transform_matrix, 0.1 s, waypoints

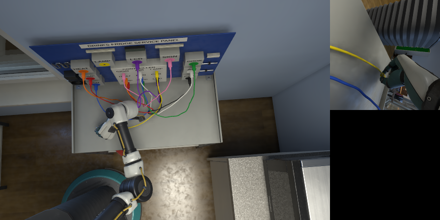R 387 -345 32, 48 49 -73, -78 61 -10, 0, tips 15 37 124, 16 59 126, 7 44 72, -10 40 64, -21 39 57. Base. Camera 141 -557 1270, 16 -7 -98, -41 -91 0
matrix: -0.395 -0.784 0.480 0.387 -0.617 0.613 0.493 -0.345 -0.681 -0.102 -0.725 0.032; gripper: 0.000; thumb: 0.015 0.037 0.124; index: 0.016 0.059 0.126; middle: 0.007 0.044 0.072; ring: -0.010 0.040 0.064; little: -0.021 0.039 0.057
base: 0.000 0.000 0.000

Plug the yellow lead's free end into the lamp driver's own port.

matrix: -0.449 -0.682 0.577 0.385 -0.665 0.686 0.294 -0.350 -0.597 -0.252 -0.761 0.065; thumb: 0.018 0.058 0.116; index: 0.020 0.039 0.118; middle: 0.007 0.044 0.070; ring: -0.010 0.040 0.062; little: -0.020 0.040 0.054
base: 0.000 0.000 0.001
